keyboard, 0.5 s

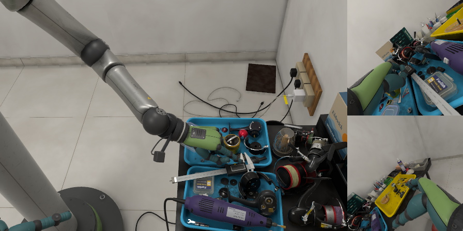R -229 546 200, 87 43 26, 27 2 -96, 96, tips 15 -12 123, 21 106 124, 4 106 125, -13 107 122, -28 104 102. L 78 750 504, 41 91 -7, -90 41 16, 0, tips 36 -83 87, 21 -106 124, 5 -40 64, -10 -37 59, -13 -30 88. Camera 784, -5 73 68, 100 7 0

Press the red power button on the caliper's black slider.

L> r22 little 1 1 -5
